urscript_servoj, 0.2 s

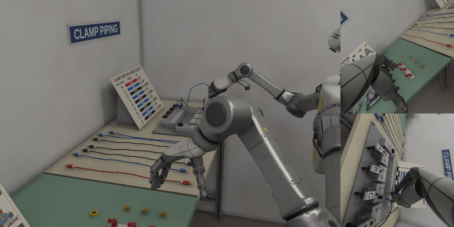R joints 25 58 10 91 -111 68 108, 681 -476 996, 61 -36 -70, 50 87 0, 0, tips 17 41 134, 17 63 135, 7 48 68, -11 47 60. L joints -12 70 48 135 81 -96 27, 403 528 1053, 0 0 -100, -100 0 0, 104, tips 9 10 133, 25 -112 135, 7 -113 135, -11 -113 131. Torso joints 650. Base. Camera 120 1146 1469, 43 -85 -32, -89 -45 -1
servoj([0.4395, 1.0064, 0.1685, 1.5797, -1.9314, 1.1837, 1.8860]) # right
rq_move(255) # right
set_thumb([0.017, 0.041, 0.134]) # right
set_index([0.017, 0.063, 0.135]) # right
set_middle([0.007, 0.048, 0.068]) # right
set_ring([-0.011, 0.047, 0.060]) # right
servoj([-0.2057, 1.2214, 0.8309, 2.3544, 1.4131, -1.6837, 0.4695]) # left
rq_move(0) # left
set_thumb([0.009, 0.010, 0.133]) # left
set_index([0.025, -0.112, 0.135]) # left
set_middle([0.007, -0.113, 0.135]) # left
set_ring([-0.011, -0.113, 0.131]) # left
set_torso([0.650])
set_base([0.000, 0.000, 0.0000])

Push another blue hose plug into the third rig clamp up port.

servoj([0.5135, 0.9475, 0.0993, 1.4833, -1.9774, 1.1367, 1.8351]) # right
set_thumb([0.021, 0.075, 0.116]) # right
set_index([0.024, 0.029, 0.117]) # right
servoj([-0.2055, 1.2218, 0.8354, 2.3547, 1.4173, -1.6860, 0.4704]) # left
set_torso([0.649])
